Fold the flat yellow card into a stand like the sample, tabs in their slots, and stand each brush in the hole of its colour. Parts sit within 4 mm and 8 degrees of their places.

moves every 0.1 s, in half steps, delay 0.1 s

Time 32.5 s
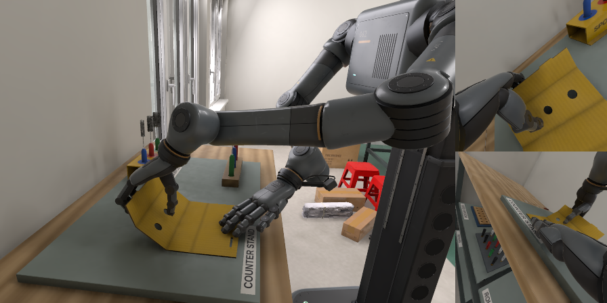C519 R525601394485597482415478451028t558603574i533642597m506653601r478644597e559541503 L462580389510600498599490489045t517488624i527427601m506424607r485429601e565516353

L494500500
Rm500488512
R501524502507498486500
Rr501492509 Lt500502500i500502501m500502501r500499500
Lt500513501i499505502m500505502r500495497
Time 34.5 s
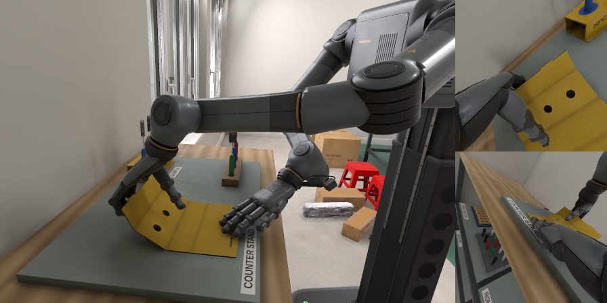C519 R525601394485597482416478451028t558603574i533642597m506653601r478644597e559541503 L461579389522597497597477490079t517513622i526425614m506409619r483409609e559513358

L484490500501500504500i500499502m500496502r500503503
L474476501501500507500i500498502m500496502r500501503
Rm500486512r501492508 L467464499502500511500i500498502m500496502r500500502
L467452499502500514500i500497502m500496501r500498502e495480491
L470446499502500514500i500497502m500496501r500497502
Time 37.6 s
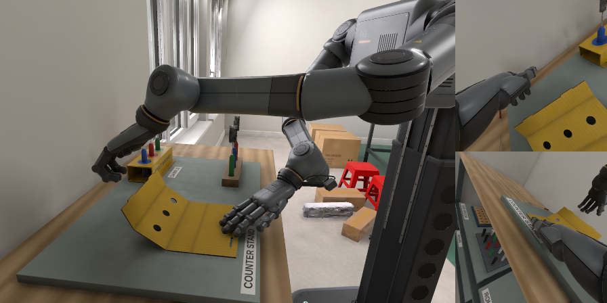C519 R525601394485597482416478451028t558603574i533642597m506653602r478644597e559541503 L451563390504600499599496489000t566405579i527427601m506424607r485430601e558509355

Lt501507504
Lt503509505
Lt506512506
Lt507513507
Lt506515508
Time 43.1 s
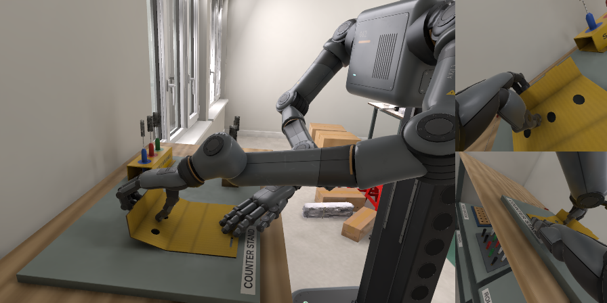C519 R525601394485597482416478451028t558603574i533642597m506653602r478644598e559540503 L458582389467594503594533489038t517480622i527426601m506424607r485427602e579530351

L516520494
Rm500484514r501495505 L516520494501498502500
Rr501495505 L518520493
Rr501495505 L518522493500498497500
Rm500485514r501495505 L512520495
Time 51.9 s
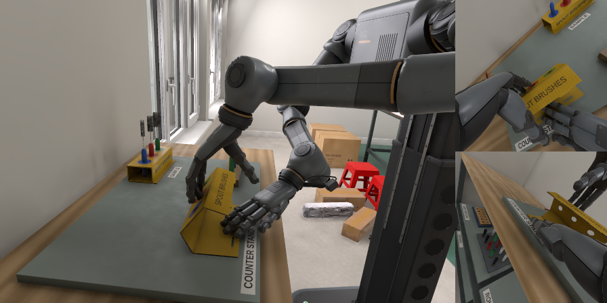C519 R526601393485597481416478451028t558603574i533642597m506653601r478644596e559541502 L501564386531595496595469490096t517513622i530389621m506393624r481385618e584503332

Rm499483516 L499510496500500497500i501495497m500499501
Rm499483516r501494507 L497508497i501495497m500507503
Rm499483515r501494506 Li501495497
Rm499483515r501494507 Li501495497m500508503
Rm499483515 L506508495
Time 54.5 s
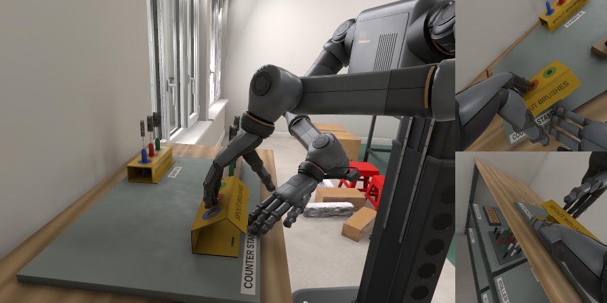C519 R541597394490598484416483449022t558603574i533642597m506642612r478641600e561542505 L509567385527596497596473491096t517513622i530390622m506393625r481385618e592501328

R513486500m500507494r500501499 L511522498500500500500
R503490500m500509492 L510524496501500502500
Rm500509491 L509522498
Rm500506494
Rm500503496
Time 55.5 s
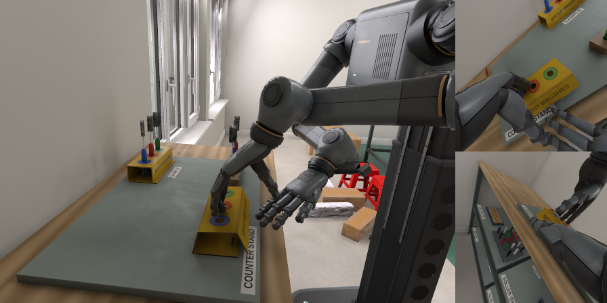C519 R545594395491598484416484448028t558603574i533642597m506653601r478644597e562543505 L512571385524597498597476491096t517513622i530390622m506397626r481385618e596502328

R481510482 L489504499
R479506494 L489504499
R477504501 L494504500
R477502504 L499504498
R479500503 L502506499
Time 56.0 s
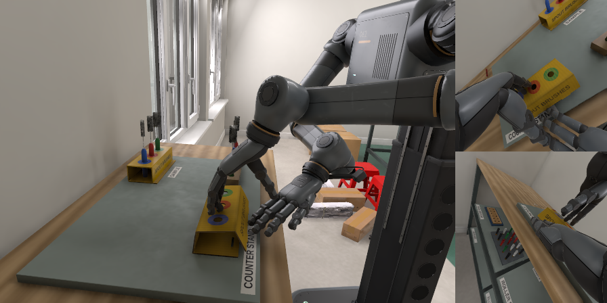C519 R541596392491598484416484448028t558603574i533642597m506653601r478644597e561542502 L511571385524597498597476491096t517513622i530390622m506397626r481385618e594503328

R483500502r500501499 L503506497
R486500502 L504506499
R486500502r500502498
L502504499
R496500501
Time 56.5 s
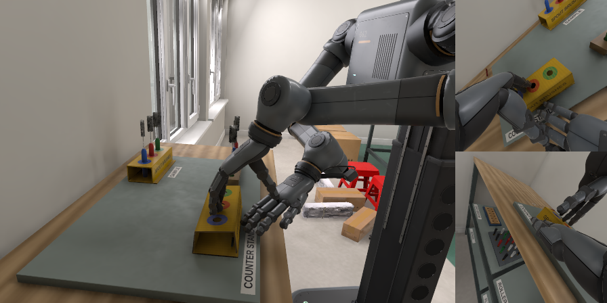C519 R536596392491598484416484448028t558603574i533642597m506653601r478643599e560542502 L512571385524597498597476491096t517513622i530390622m506394626r481385618e595503328

Rr500502497
Rr500503497
R497500500 L499506498
R493502501r500503497 L496506498
R490502501r500503496 L494508500
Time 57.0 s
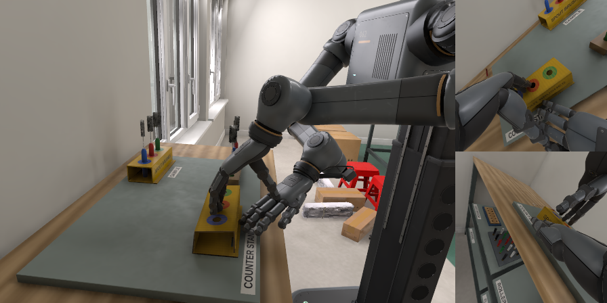C519 R536596392491598484416484448028t558603574i533642597m506653601r478644597e560541502 L512571385524597498597476491096t517513622i530390622m506393625r481385618e595502328

R490504501e493494498 L494510500
R494506500r500502497 L499512498
hold
R500502500r500502497
Rr500503496
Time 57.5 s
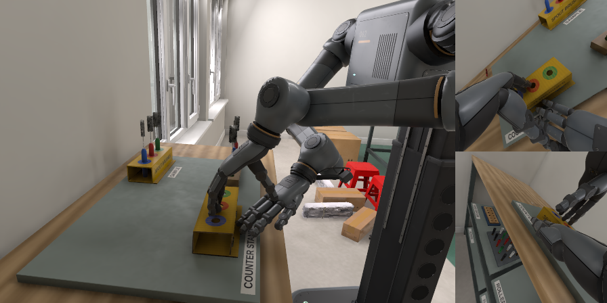C519 R534597392491598484416484448028t558603574i533642597m506653601r478644598e559541502 L511571385524597498597476491096t517513622i530390622m506393625r481385618e595503328

Rr500503495
Rr500502497
Rr500502497 L499506498
Rr500503495
Rr500500499 L497506500
Rr500502497 L497504500
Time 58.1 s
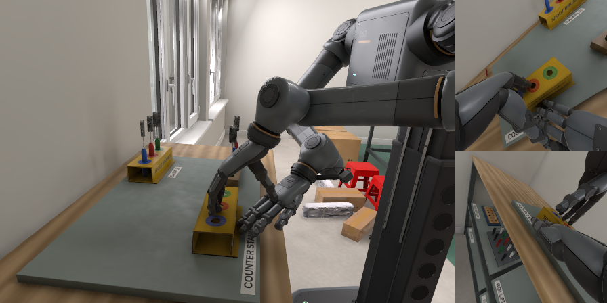C519 R534597392491598484416484448028t558603574i533642597m506653601r478643599e559541502 L511571385524597498597476491096t517513622i530390622m506394625r481385618e595503328

Rr500502496
Rr500500499
L499504498
Rr500503496
Rr500504496
R505498503 L499506498
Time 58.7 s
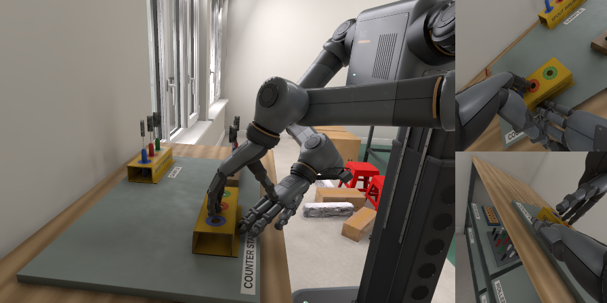C519 R534597392491598484416484448028t558603574i533642597m506653601r479640602e559541502 L511571385524597498597476491096t517513622i530390622m506394626r481385618e594503328

R509492508r500503496 L502508499
R512482516499504498500r500503496
R512470526496506498500r500501498 L503510497
R507456536492510497500 L502506499
R501448544490514495500r500499501 L499502498
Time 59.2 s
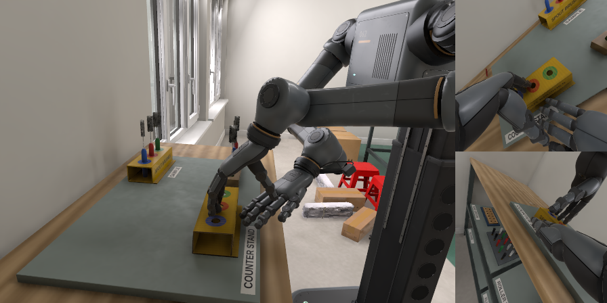C519 R537593396491598483415484451028t558603574i533642597m506653601r478645596e560541507 L511571385524597498597476491096t517513622i530390622m506394625r481385618e595503328

R497444548489516496500e503498550 L495490497500500497500
R495442546489516496500e502494548 L489478491502502499500
R495444544490514495500e505496543 L488472474504504505500
R496450541490514495500e509496537 L491478453508506509500
R498464528492510497500 L495490430510510512500
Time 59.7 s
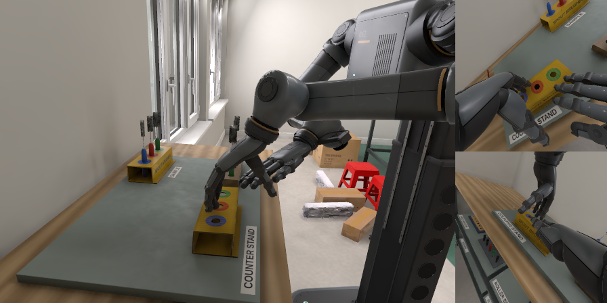C519 R536578408492596474408483465028t558603574i533642597m506653601r478644597e561541520 L509568382523597499597477489096t517513622i530390622m506394626r481385618e596500327

R499476517496506498500 L495500415513512518500
R499488508 L494506407516514518500
R498498501500502500500 L495508409516514518500
L495506412514512517500
L496504419512512516500
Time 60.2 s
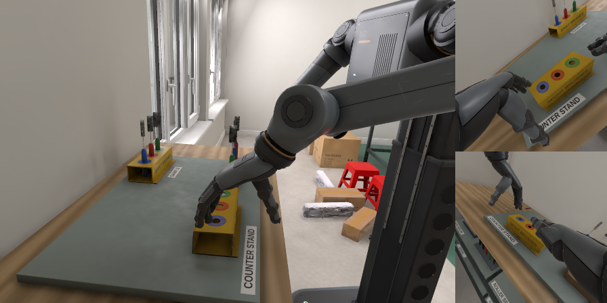C519 R536572412492595470406483471028t558603574i533642597m506653601r478644597e563541524 L507567360508599510597494476096t517513622i530390622m506394626r481385618e608487323

L496502440509508513500
L500502463507504508500
L500502484e499496498
R500500503 L500502497500502500500
L500500500
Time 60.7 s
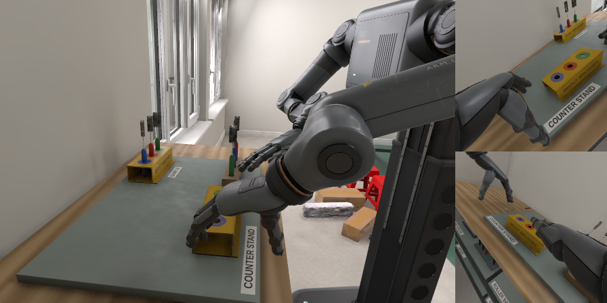C519 R536572412492595470406483471028t558603574i533642597m506653601r478644597e563541524 L506568346499598517595506470096t517513622i530390622m506394626r481385618e610483323

hold
hold
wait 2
L501498502
L504498505
hold
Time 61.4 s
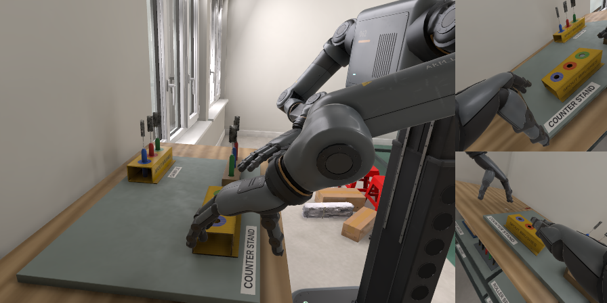C519 R536572413492595470406483471028t558603574i533642597m506653601r478644597e563540524 L506568346499599517595506470096t517513622i530390622m506394626r481385618e610483323

hold
hold
Rt503498501i500499502m500500501
Rt517484510i499491510m500494507r501492508 L500498500
Rt522456528i497478520m500483515r505453523
Rt504427543i496469523m500466520r508410505
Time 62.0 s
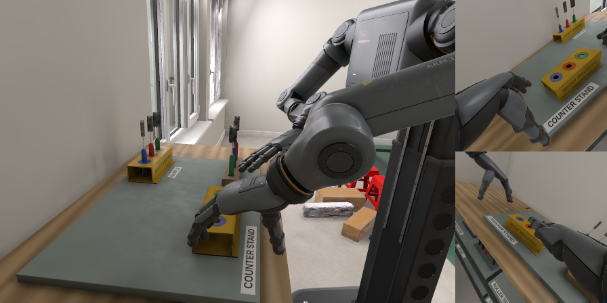C519 R536572413492595470406483471031t567596578i533638602m506650605r479640602e563540524 L507568346499599517595506470096t517513622i530390622m506394626r481385618e610483323

Rt463409542m500464516r508408467
Rt440421524i498485508m500474509r504442448
Rt453452508i499492504m500485503
Rt472477497
Rt489491497r500500496
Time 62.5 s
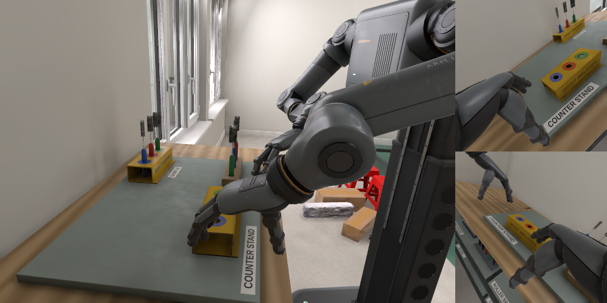C519 R536572413492595470406483471096t525493624i529608623m506609625r487541569e563540524 L507568346499599517595506470096t517513622i530390622m506394626r481385618e610482323

R497500503500502500500t494505500i499495501m500493500
R494498508498508501500t497513501i499491501m500488500r500500499
R490498519496516501500t499517501i499489500m500488500
R485498529494524502500t500513500i499491499m500488500
R480498535494528502500t500512500i499492499m500488500
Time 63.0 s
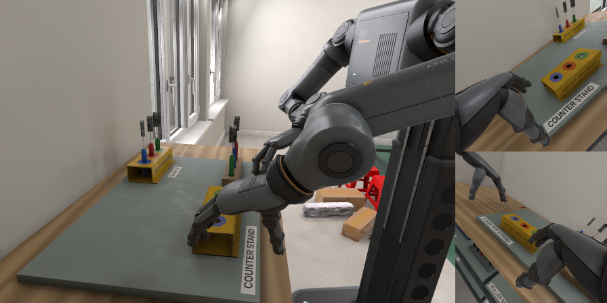C519 R534572415489594469404482480075t517503624i528594625m506596625r487541567e564541525 L507568346499599517595506470096t517513622i530390622m506394626r481385618e610482323

R479498540493532504500t500510500i499489500m500488500e519510510
R477496541493536504500t500510500i499487500m500488500e518510508
R474496541491536502500i499488500m500489500
R476498539491534502500i500495500m500495500
R479498540493534504500t500499500i500499500m500499500
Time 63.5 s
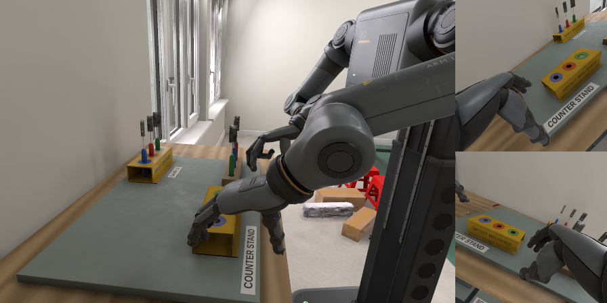C519 R527571426477592467403479512045t517516624i526578625m506578625r487540567e570544528 L507568346499599517595506470096t517513622i530390622m506394626r481385618e610483323

R482498540493536504500t500506499i500497499m500497499r500500499
R486498539493536504500t499500500i500498500m500498500r500499500
R490498538493534504500t500504500i500497500m500497500r500499500e519510494
R496500538494534502500t500498500i500500501m500500501r500500501e519510494
R499502538494536502500t500499500e522512492
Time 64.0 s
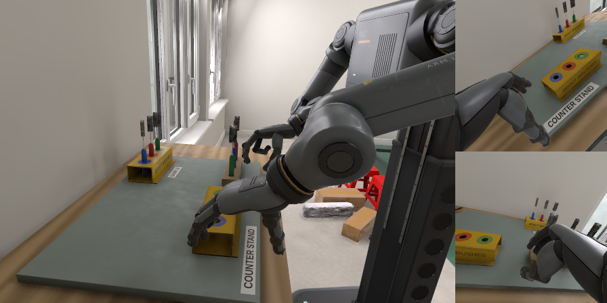C519 R523570437463588471413479544040t517519623i526575625m506575624r487540567e577548527 L507568346499599517595506470096t517513622i530390622m506394626r481385618e610483323

R499502535493536504500i500501500m500501500
R499500535493534504500
R497500537493534504500
R499500535491534502500e543518479
R499502535491534502500e555522471
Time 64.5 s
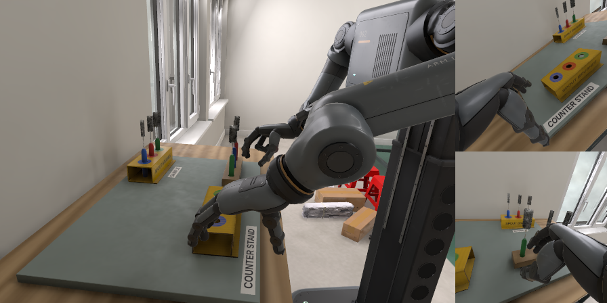C519 R522570448452585478433481572042t517518623i526576625m506576625r487540567e584551525 L507568346499599517595506470096t517513622i530390622m506394626r481385618e610483323

R500502537493536504500e555518469
R502500536493536504500e552514466
R503500534493534504500e551512464
R503502534494534502500e541510468
R502500536493536504500
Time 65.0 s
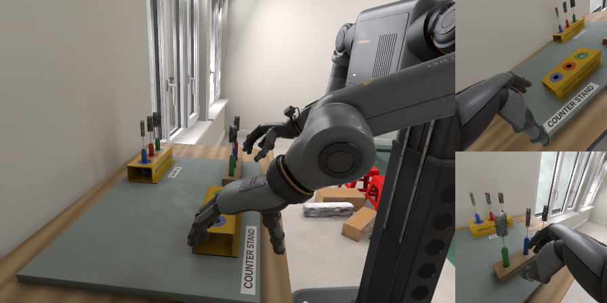C519 R522570458445583489460485591042t517518623i526576625m506576625r487540567e599555516 L507568346499599517595506470096t517513622i530390622m506394626r481385618e610483323

R502500536493536504500
R495504534494532502500
R486506530494524502500
R481506524496516501500
R479506515497510500500
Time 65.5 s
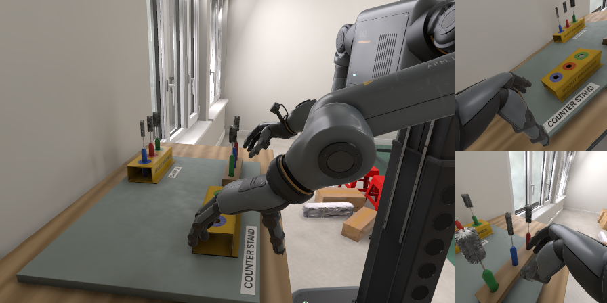C519 R521571467441581500488491599042t517518623i526576625m506576625r487540567e603556510 L507568346499599517595506470096t517513622i530390622m506394626r481385618e610483323

R484506509
hold
hold
hold
R485500497t500505500i500495500m500495500
R469502495
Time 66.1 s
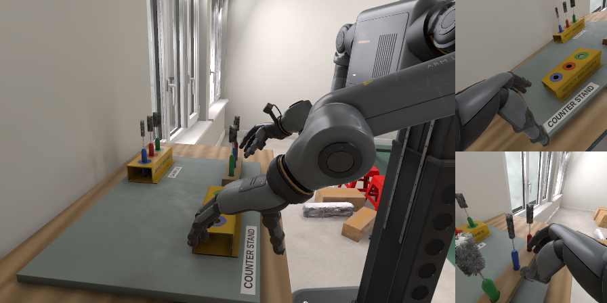C519 R518572469441581501491492599042t517518623i526576625m506576625r487540567e602556509 L507568346499599517595506470096t517513622i530390622m506394626r481385618e610483323

R464504495i500495500m500495500
R464504495t500504500i500495500m500495500
R473504497t500503500i500495500m500495500e476498497
R485502497t500503500i500495500m500495500
Rt500503500i500495500m500495500
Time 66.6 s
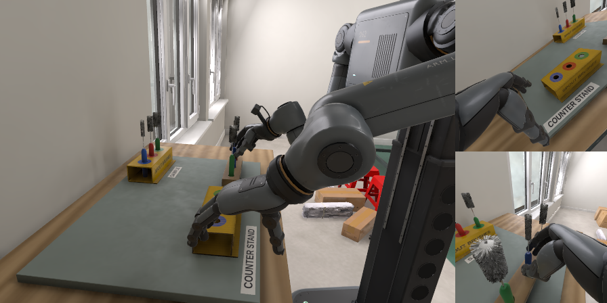C519 R509573468441581501491492599028t517524623i525568625m506569625r487540567e596556507 L507568346499599517595506470096t517513622i530390622m506394626r481385618e610483323

Rt500504500i500495500m500495500
R500500500t500504500i500495500m500495500
Rt500504500i500495500m500495500
Rt500504500i500495500m500495500
Rt500504500i499495500m500495500
